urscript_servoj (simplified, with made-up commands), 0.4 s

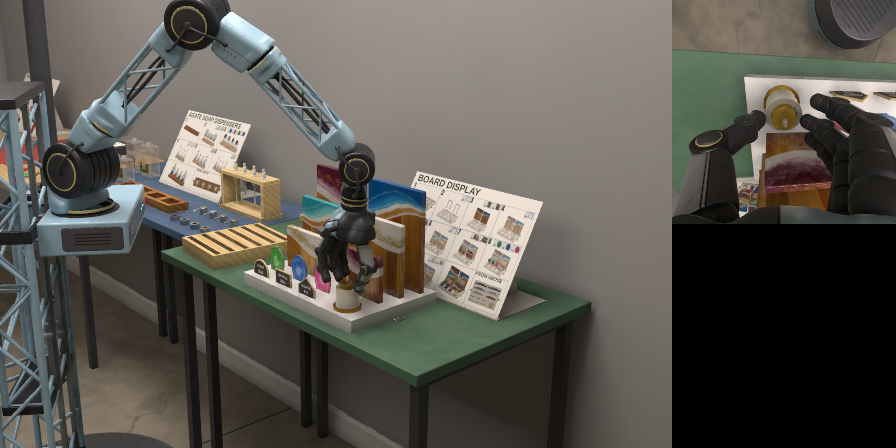R joints 34 40 20 102 -12 45 -133, 680 -189 109, -6 10 -99, -56 82 11, 46, tips 0 -37 177, 30 42 178, 0 32 178, -30 42 178. Torso joints 528. Base. Camera 459 -2060 812, 10 95 -29, 99 -10 0
servoj([0.5921, 0.7022, 0.3567, 1.7799, -0.2157, 0.7892, -2.3198])
rq_move(178)
set_thumb([0.000, -0.037, 0.177])
set_index([0.030, 0.042, 0.178])
set_middle([0.000, 0.032, 0.178])
set_ring([-0.030, 0.042, 0.178])
set_torso([0.528])
set_base([0.000, 0.000, 0.0000])

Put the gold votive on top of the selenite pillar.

servoj([0.5982, 0.6829, 0.3646, 1.7772, -0.2092, 0.8114, -2.3233])
rq_move(171)
set_thumb([0.000, -0.038, 0.176])
set_index([0.030, 0.040, 0.178])
set_middle([0.000, 0.035, 0.178])
set_ring([-0.030, 0.041, 0.178])
set_base([0.000, 0.000, 0.0001])
